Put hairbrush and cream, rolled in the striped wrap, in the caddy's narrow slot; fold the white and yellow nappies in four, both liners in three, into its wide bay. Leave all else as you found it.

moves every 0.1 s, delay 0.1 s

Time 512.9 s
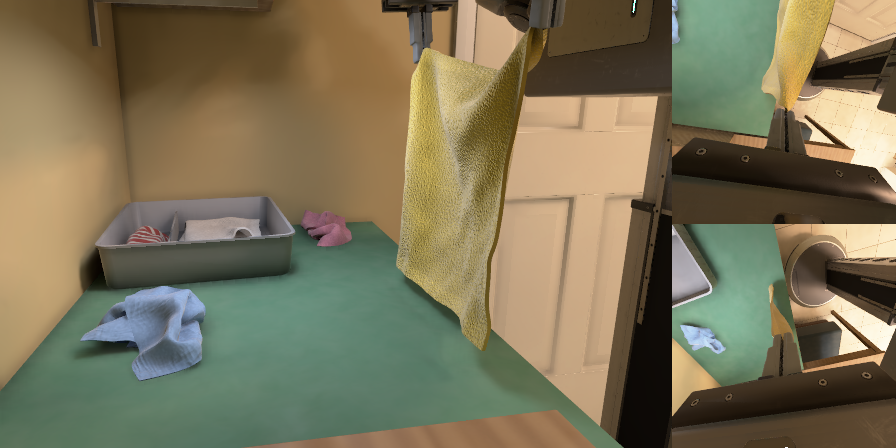C513 R531481455507599487598495518002e515400525 L546480373507596526597487520002e570412299

hold
hold
hold
hold
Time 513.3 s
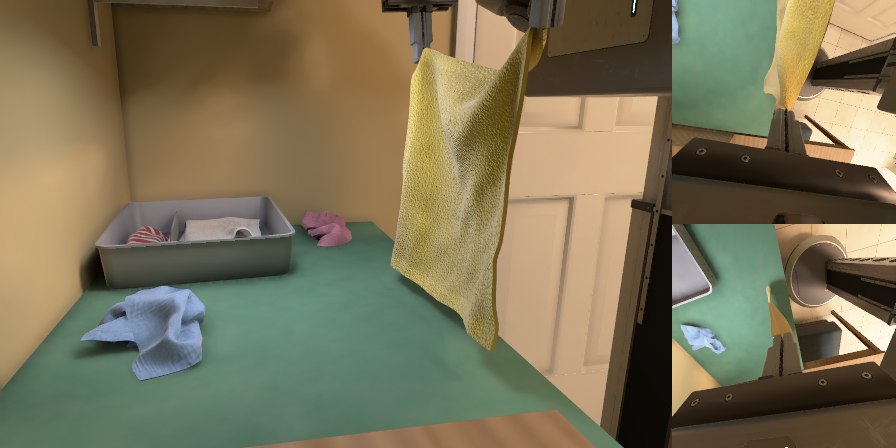C513 R531481455507599487598495518002e515400525 L546480373507596526597487520002e570412299

hold
hold
R500500501 L500500499
R499500502
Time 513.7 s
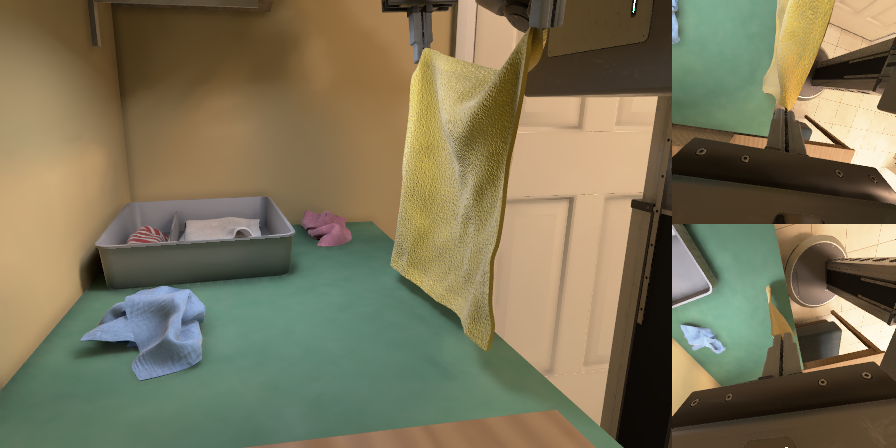C513 R531481455507599487598495518002e515400525 L546480373507596526597487520002e570412299

R499500503 L501500498
R499500503 L501500498
R499500504 L501499497
R499501504 L500499497
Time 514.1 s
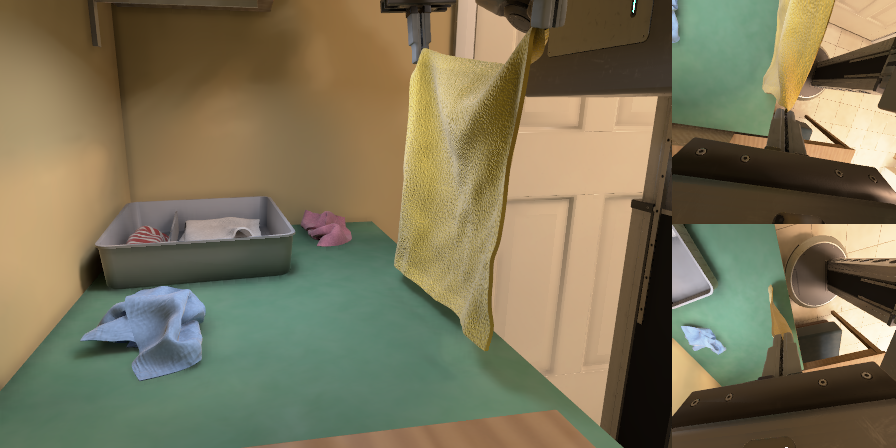C513 R530481457507599487598495518002e515400526 L546480372507596526597487520002e571412298

R499501503
R500500502 L500500499
L501500499
R500500501
